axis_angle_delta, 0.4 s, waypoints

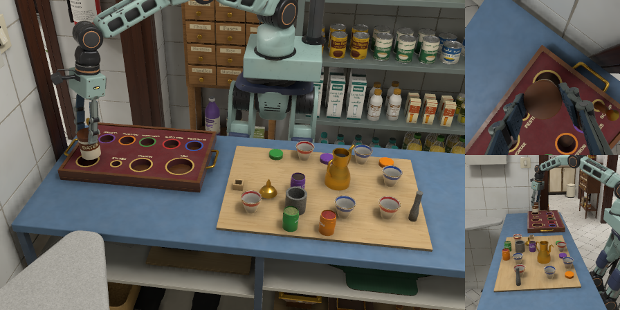R 547 -506 132, 16 -13 -98, -62 -78 0, 56. Base. Camera 1681 76 904, -81 -11 -58, -14 99 0

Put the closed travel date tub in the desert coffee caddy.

position: 0.2 -1.4 -1.1; rotation: -0.83 -0.56 0.08 0.7; gripper: 4.5
